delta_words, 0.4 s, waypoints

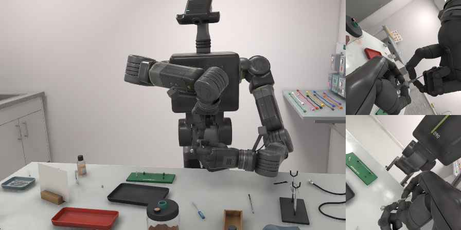R 70 312 941, -3 100 6, -6 -6 100, 0, tips 19 36 106, 19 54 108, 7 45 63, -10 43 56, -22 41 51. L 60 330 942, -69 -18 70, 71 0 70, 0, tips 18 -35 106, 19 -55 108, 7 -45 63, -10 -43 56, -22 -42 51. Base. Camera 502, -1 24 97, 100 4 0

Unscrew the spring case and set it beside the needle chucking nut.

R down 1 near 1 tipnear 1 cw 31 open 4t500495501i499504500m500499501r500499500l501499501 L up 1 near 1 tipnear 1 tipright 1t502480488i505521482m500501500r500501501l501500500 B500500500
